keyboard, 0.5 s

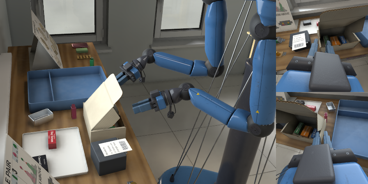R -61 778 1365, -73 48 -49, -60 -10 79, 15. L 41 764 1144, -93 36 -13, -5 22 97, 29. Base. Camera 925, 3 51 86, 100 -7 0

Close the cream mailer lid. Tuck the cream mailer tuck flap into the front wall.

R> a60 r23 i16 q30 l11 x5 L> a4 r62 w24 k22 e23 l10 z2
